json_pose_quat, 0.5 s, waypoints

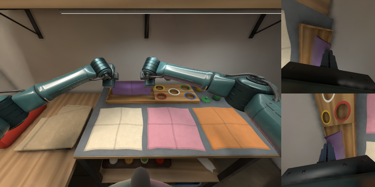R 658 -45 151, 69 -1 -72, -72 -1 -69, 2. L 659 155 150, 70 0 -71, 71 0 70, 2. Base. Head 0 38. Camera 116 0 481, 79 0 -61, 0 -100 0
{"right": {"position": [0.658, -0.045, 0.151], "rotation": [0.259, -0.656, 0.656, -0.269], "gripper": 0.002}, "left": {"position": [0.659, 0.155, 0.150], "rotation": [0.266, 0.655, 0.654, 0.270], "gripper": 0.002}, "base": [0.000, 0.000, 0.000], "head": [-0.001, 0.662]}

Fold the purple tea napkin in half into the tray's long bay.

{"right": {"position": [0.721, -0.044, 0.139], "rotation": [0.286, -0.645, 0.644, -0.295], "gripper": 0.000}, "left": {"position": [0.722, 0.161, 0.136], "rotation": [0.288, 0.645, 0.643, 0.296], "gripper": 0.000}}
